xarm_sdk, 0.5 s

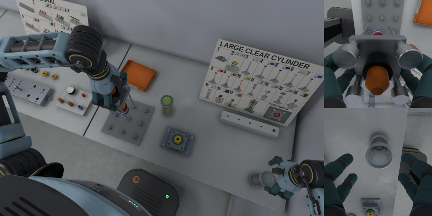R 392 -424 171, 1 0 -100, -99 -11 -1, 71, tips 18 -45 131, 19 43 132, -19 42 132, -19 -43 132. L 372 155 347, 0 0 -100, 99 11 0, 69, tips 18 42 131, 19 -43 131, -19 -43 131, -19 42 131. Base. Camera 212 -122 886, 32 21 -93, 45 -89 -5
right.set_servo_cartesian([392.2, -423.9, 171.4, -179.5, -0.1, -83.8])
right.set_gripper_position(544)
right.move_thumb(18.3, -44.9, 131.3)
right.move_index(18.6, 42.7, 131.7)
right.move_middle(-18.6, 42.3, 131.7)
right.move_ring(-18.6, -43.4, 131.9)
left.set_servo_cartesian([372.4, 155.3, 347.4, 179.9, 0.2, 96.2])
left.set_gripper_position(524)
left.move_thumb(18.1, 41.9, 130.6)
left.move_index(18.6, -43.2, 131.2)
left.move_middle(-18.6, -42.7, 131.2)
left.move_ring(-18.6, 42.4, 131.4)
base.move(0.0, 0.0, 0.0)

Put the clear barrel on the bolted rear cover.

right.set_servo_cartesian([390.5, -423.7, 162.4, -179.9, 0.1, -83.8])
right.set_gripper_position(578)
right.move_thumb(18.3, -46.0, 131.3)
right.move_index(18.6, 43.9, 131.0)
right.move_middle(-18.6, 44.4, 131.5)
right.move_ring(-18.6, -43.8, 131.1)
left.set_servo_cartesian([372.6, 155.2, 350.3, 179.9, 0.1, 96.2])
left.set_gripper_position(409)
left.move_thumb(18.2, 9.9, 123.5)
left.move_index(18.6, 5.9, 115.2)
left.move_middle(-18.6, 6.3, 115.2)
left.move_ring(-18.6, -6.0, 115.9)
base.move(-0.1, -0.1, 0.0)
